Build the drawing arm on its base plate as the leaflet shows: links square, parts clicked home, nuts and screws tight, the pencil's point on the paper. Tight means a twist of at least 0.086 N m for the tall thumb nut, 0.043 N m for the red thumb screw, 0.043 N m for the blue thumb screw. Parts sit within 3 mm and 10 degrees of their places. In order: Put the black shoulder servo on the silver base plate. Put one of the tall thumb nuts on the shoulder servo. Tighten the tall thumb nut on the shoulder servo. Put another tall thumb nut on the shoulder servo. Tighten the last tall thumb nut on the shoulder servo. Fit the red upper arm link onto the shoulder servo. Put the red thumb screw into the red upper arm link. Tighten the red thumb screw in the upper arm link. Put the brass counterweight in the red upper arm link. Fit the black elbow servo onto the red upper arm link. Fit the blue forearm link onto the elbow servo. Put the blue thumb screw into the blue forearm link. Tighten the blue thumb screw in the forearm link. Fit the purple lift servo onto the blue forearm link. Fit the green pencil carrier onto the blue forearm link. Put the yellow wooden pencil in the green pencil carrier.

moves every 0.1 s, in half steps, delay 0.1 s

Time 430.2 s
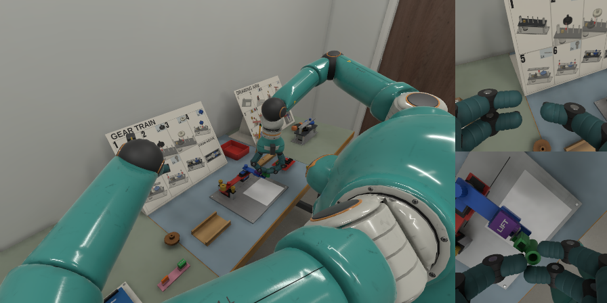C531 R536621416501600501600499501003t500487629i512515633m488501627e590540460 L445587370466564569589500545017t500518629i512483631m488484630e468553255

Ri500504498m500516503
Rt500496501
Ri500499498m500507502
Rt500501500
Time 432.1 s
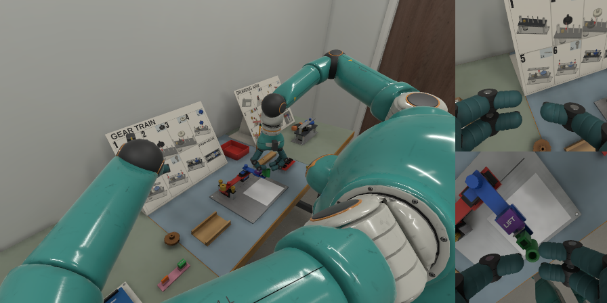C531 R536618417501600501597499523013t500485630i512515631m488514631e592539461 L445587370466564569589500545017t500518629i512483631m488484630e468553255

R497500503500462500500t500501500i500499500m500499500
R499500504500464500500t500501499i500498499m500498499
R499502504498464499500t500502500i500499500m500499500
R497502503498464499500t500502499i500498499m500498499
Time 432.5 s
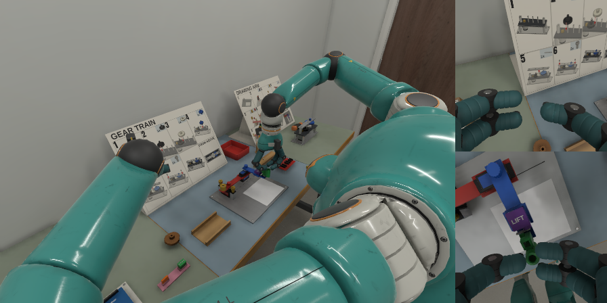C531 R535618418501600501587499550008t500487629i512512630m488511630e592540461 L445587370466564569589500545017t500518629i512483631m488484630e468553255

R499500502500464500500t500504497i500496498m500496498e500496500
R500500503500462500500t500500501i500500501m500500501
R499500504500466500500t500499501i500501501m500501501
R497500503500480500500
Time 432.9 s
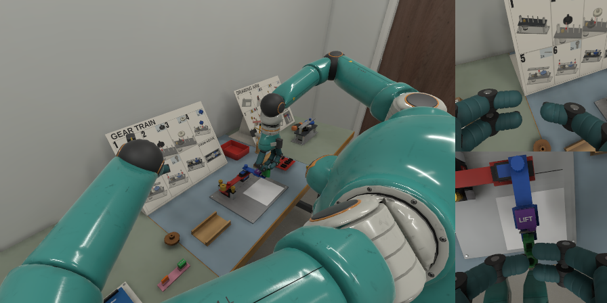C531 R535618418501600500569499572003t500489629i512510630m488509630e592540461 L445588370466564569589500545017t500518629i512483631m488484630e468553256

hold
hold
R501502498500500500500
R500502497
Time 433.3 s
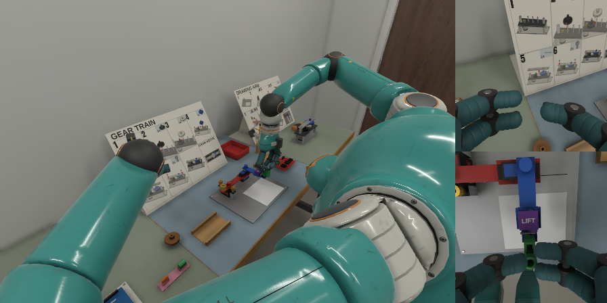C531 R535618418501600500565499576006t500488629i512511631m488511631e592540461 L445587370466564569589500545017t500518629i512483631m488484630e468553255

R500500497
hold
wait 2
R500504500
R500510500
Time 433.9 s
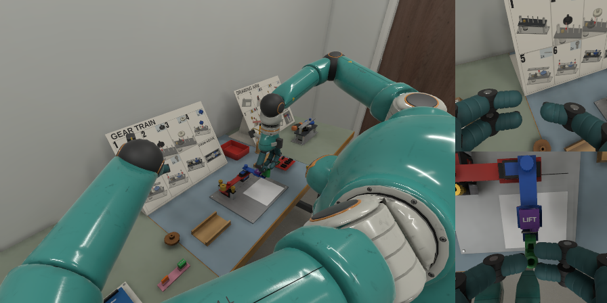C531 R535618418501600500565499576006t500488629i512511631m488511631e592541461 L445587370466564569589500545017t500518629i512483631m488484630e468553255

R500512500
R500514500
R499518502
R500520503
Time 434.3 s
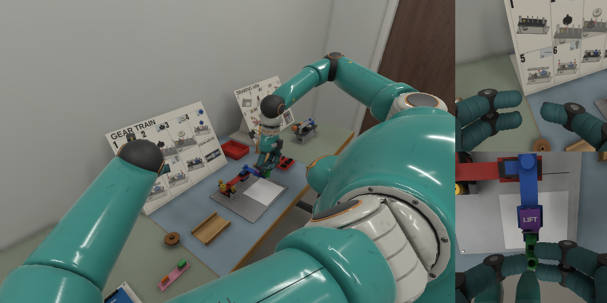C531 R535619418501600500565499576005t500488628i512511631m488511629e592541461 L445587370466564569590500545017t500518629i512483631m488484630e468553255

R500524503m500501502
R500526503t500501501i500498499m500499501
R499528504t500502501i500496498m500498501
R499530504t500504500i500494497m500495501
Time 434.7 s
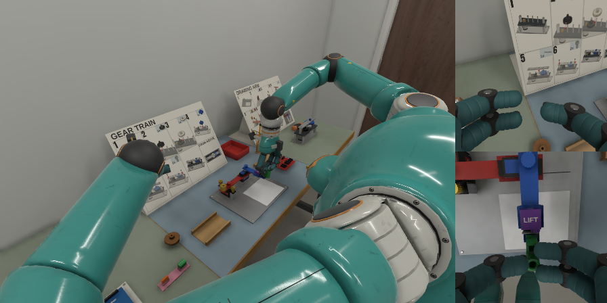C531 R535620418501600500565499576005t500489626i512511630m488512627e592542461 L445588370466564569589500545017t500518629i512483631m488484630e468553256

R497500503t500504500 L497502503
R499498504
Rt500503500m500497501
Rt500503500m500497501
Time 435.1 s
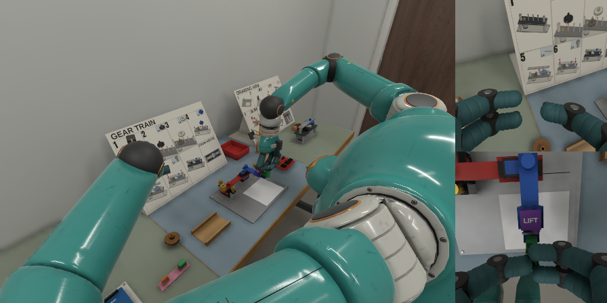C531 R535620418502600500565499576000t500492625i512505628m488508627e592542461 L445588370466564569589500545017t500518629i512483631m488484630e468553256

hold
hold
R499502502t500500501i500501500m500499501
R500500500t500495502i500505501m500504502
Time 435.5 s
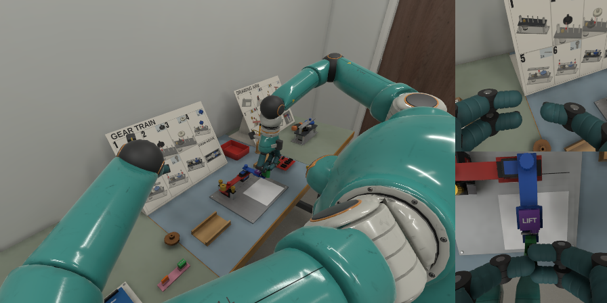C531 R535620418501600500565499576000t500495625i512505628m488506627e592542461 L445588370466564569590500545017t500518629i512483631m488484630e468553256

Rt500487504i500512502m500512503 L500500500
Rt500483504i500515503m500516504
Rt500484503i500512502m500515503
Rt500488503m500512502
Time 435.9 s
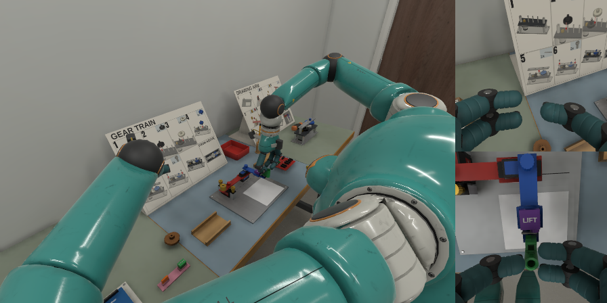C531 R535619418501600500565499576022t500480629i512519630m488519630e592542461 L445588370466564569589500545017t500518629i512483631m488484630e468553255

Rt500496501m500504500
Rt500501500m500500499
Rm500498500
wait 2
R500506500
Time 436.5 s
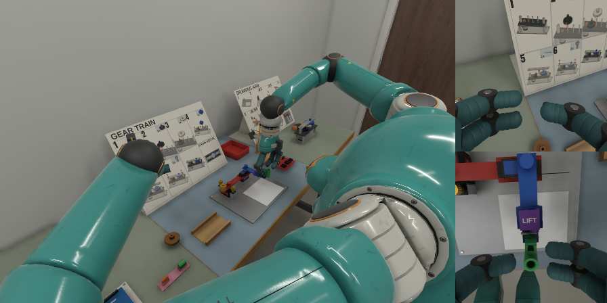C531 R535620418501600500565499576028t500477629i512522631m488522631e592542461 L445588370466564569589500545017t500518629i512483631m488484630e468553255

R500512500
R500514500499500502500
R500514500
hold
